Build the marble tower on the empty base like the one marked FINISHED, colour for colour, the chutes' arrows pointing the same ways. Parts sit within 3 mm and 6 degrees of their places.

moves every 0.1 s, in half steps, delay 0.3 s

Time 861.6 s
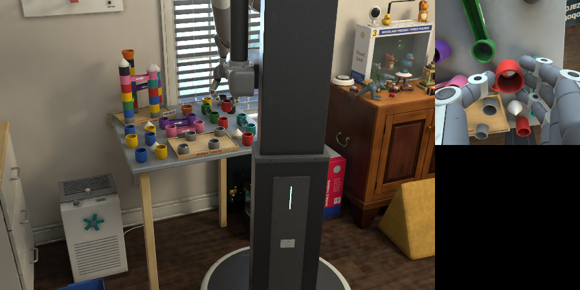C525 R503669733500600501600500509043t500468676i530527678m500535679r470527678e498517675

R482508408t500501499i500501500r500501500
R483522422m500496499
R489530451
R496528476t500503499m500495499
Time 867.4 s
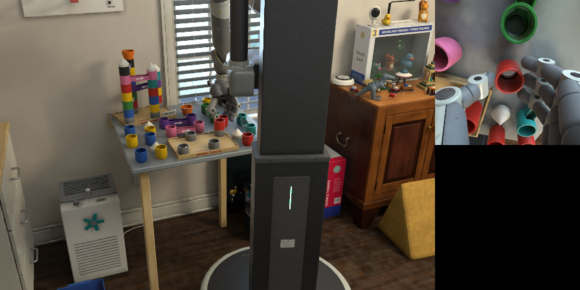C525 R500682726500600501581500558040t500470675i530528677m500534679r470528677e502524682

R441438439t500501500i500503501m500493499r500503501
R431462427t500501500m500494499
R428484422t500501500i500502500m500495499r500502500
R425504420t500501500
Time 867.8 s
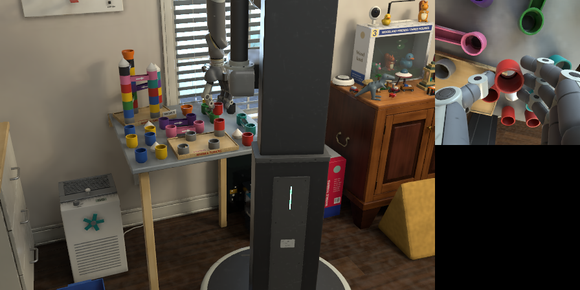C525 R491665716500600501581500558041t500469676i530529678m500534679r470529678e497509669

R426516422498500501500t500501500i500501500r500501500
R434528431t500501500i500501500m500496499r500501500
R446534444
R463534462t500501500i500501500r500501500
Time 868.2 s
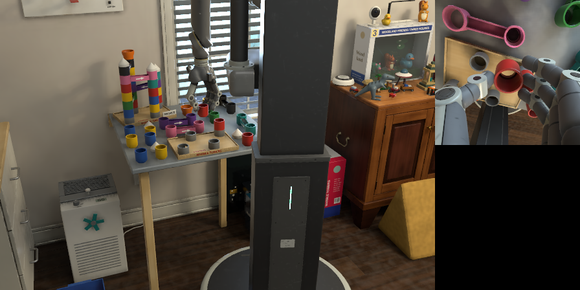C525 R475664699500600500581500558042t500468676i530530678m500533679r470530678e487507656

R480530478
R494518491
Rt500501499
hold
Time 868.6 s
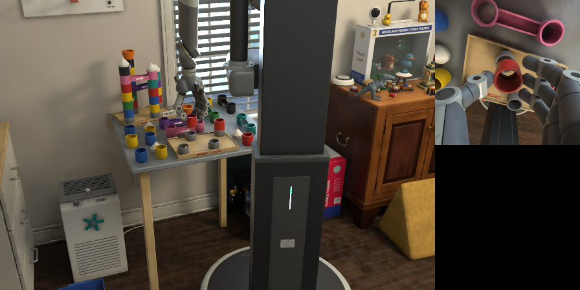C525 R466672690500600500581500558042t500467676i530531678m500533679r470531678e480512653

hold
R499510498t500503499m500496499
R499520498t500505499i500499500m500495499r500499500
R500522500i500498500m500494499r500498500
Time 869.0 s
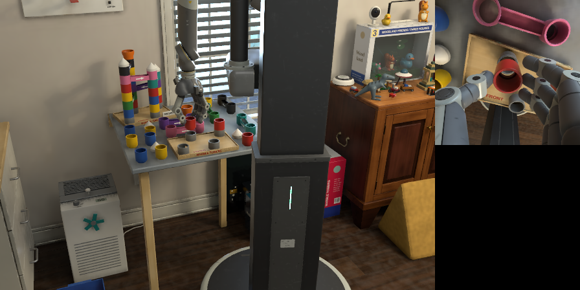C525 R466672690500600500581500558043t500466676i530531678m500533679r470531678e480512653

R500518500t500505499
R502516499
R502514499t500503499m500495499
R500512500t500502500i500501500m500496499r500501500
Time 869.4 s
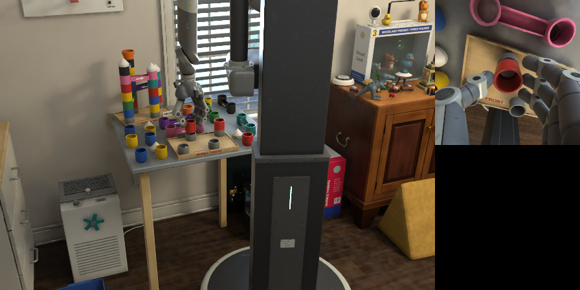C525 R466677690500600500581500558042t500467676i530530678m500532679r470530678e479516655

R500508500
R500504500t500501500
Ri500501500r500501500
hold
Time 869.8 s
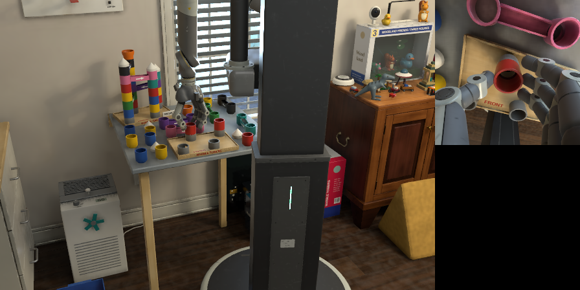C525 R466679690500600500581500558042t500467676i530530678m500532678r470530678e479518656

hold
Rt500501500m500498500
R502500499t500501500m500500501
R500498500t500498500i500501500m500502500r500501500
R500494500t500497500i500503500m500503500r500503500
R498474501t500495500i500505500m500504499r500505500
R490454503t500493500i500507500m500506500r500507500
R465452509500494500500i500506500r500506500
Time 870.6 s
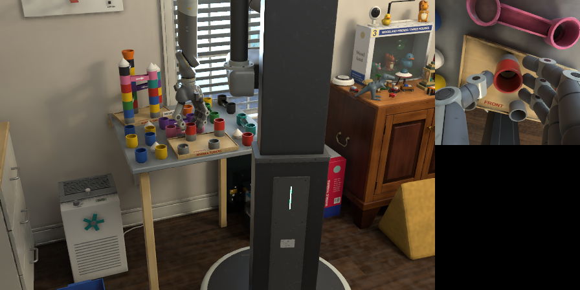C525 R466679690500600500581500558045t500465676i530532678m500534679r470532678e479517656

R436462517500486500500m500503500
R411482523499478498500
R396498528499472498500
R392512529500470500500
